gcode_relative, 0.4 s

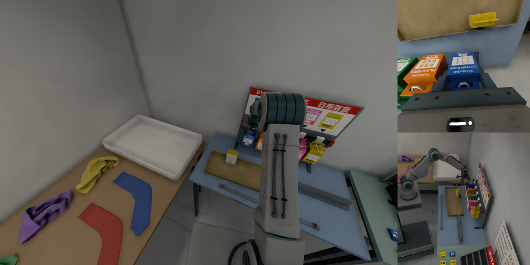R 689 -22 210, 23 -6 -97, 24 97 0, 65. Base. Camera 5 166 816, 72 14 -68, 20 -98 0

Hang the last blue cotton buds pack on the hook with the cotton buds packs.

G91 G1 X0.9 Y-0.5 Z-0.7 A0.0 B0.0 C0.0 S61.7
